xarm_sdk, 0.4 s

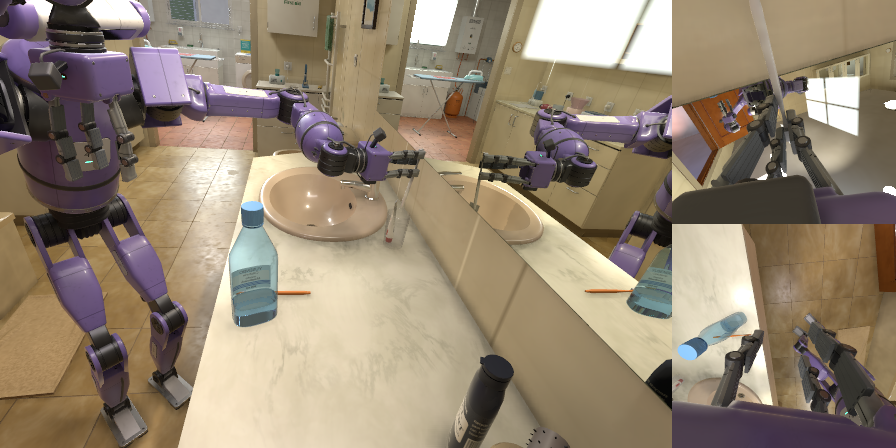R 450 -99 1189, 0 0 -100, -88 -47 0, 60. L 662 588 1104, 49 87 -8, -87 50 4, 9. Camera 1050 -301 1413, -50 71 -49, 78 62 9
right.set_servo_cartesian([450.1, -98.7, 1188.6, 179.9, 0.0, -61.9])
right.set_gripper_position(400)
left.set_servo_cartesian([661.8, 588.0, 1103.6, 150.3, 85.0, -149.5])
left.set_gripper_position(59)

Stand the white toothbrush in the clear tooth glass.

right.set_servo_cartesian([450.1, -98.6, 1188.4, 179.9, 0.0, -61.9])
left.set_servo_cartesian([666.8, 595.2, 1074.7, 144.6, 82.2, -155.2])
left.set_gripper_position(47)
